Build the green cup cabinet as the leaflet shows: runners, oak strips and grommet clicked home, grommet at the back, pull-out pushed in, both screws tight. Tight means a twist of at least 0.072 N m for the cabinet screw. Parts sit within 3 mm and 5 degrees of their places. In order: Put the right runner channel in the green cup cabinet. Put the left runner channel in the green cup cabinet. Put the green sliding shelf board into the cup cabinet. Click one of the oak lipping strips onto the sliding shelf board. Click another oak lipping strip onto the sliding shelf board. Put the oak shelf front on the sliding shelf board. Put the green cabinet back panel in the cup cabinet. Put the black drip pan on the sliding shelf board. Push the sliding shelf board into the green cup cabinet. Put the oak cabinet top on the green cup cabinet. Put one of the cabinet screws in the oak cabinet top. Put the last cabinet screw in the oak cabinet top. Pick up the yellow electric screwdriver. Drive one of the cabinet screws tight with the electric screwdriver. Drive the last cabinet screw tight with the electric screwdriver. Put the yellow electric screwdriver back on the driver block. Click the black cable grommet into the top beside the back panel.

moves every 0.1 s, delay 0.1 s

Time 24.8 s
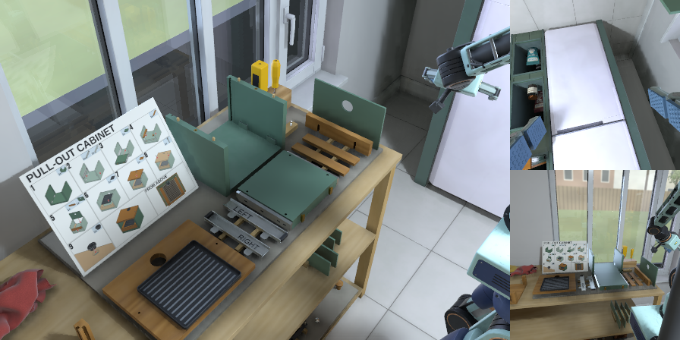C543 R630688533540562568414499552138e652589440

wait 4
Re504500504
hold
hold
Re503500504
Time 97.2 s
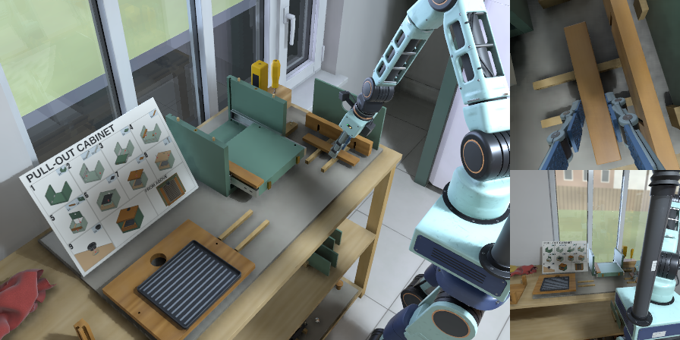C543 R563766564474594523565499576033e606620524

R498478494
R497468490
R493463485
R488463480
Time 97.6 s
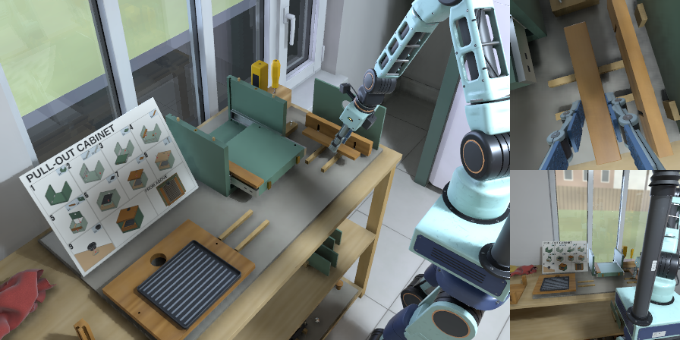C543 R562755561474594524565499576033e607613517

R481472474
R475483470
R470492471
R467497475
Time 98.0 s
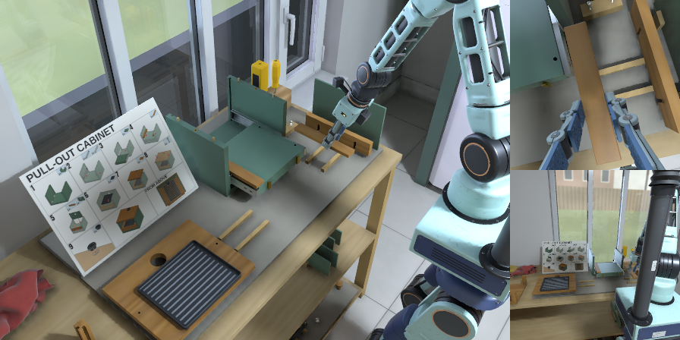C543 R553745550474594523565499576033e602604502

R466500488500499499500
R466501504
R468501517
R470502523500500501500
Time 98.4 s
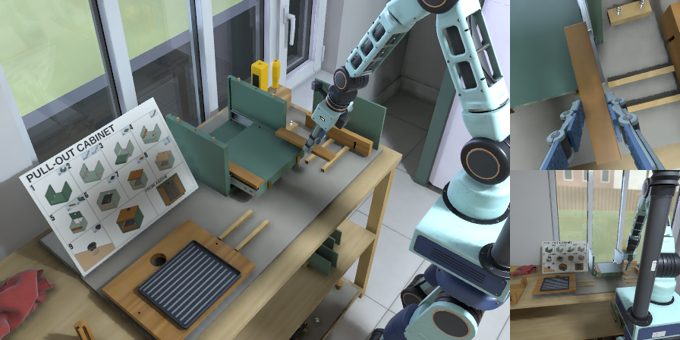C543 R538745547475594523564499577033e589605495

R472502525
R473501525
R476501523
R479501521
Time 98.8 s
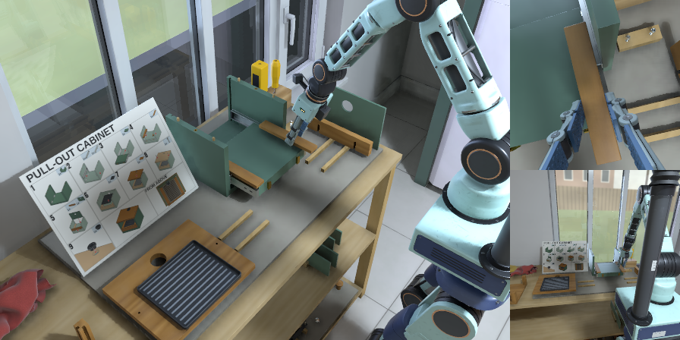C543 R526745558474594523564499577033e582611499

R484501516e488511504
R489500511
hold
hold
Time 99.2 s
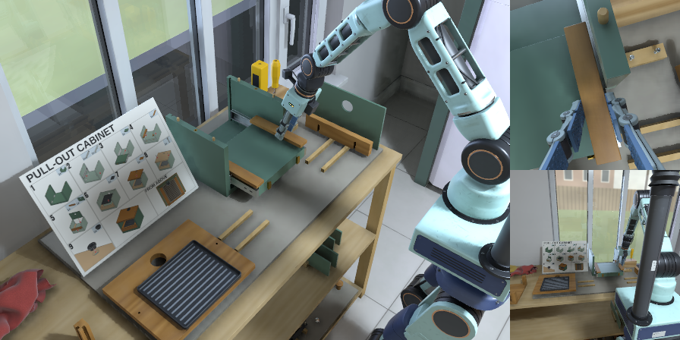C543 R520746564474594523564499577033e577616502

hold
hold
R500501501
R500502502
hold
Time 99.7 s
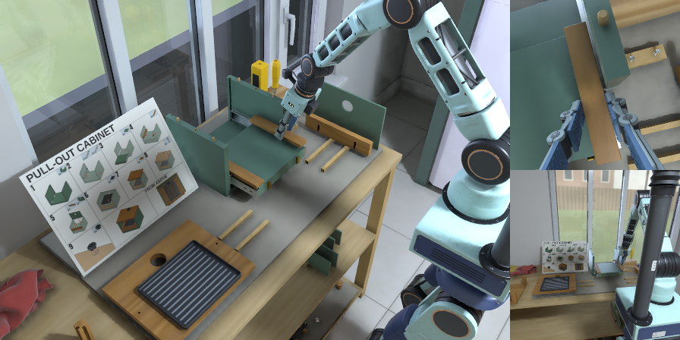C543 R520746564474594523564499577033e577616502

R500502500
R500503500
R500505500
R500506500
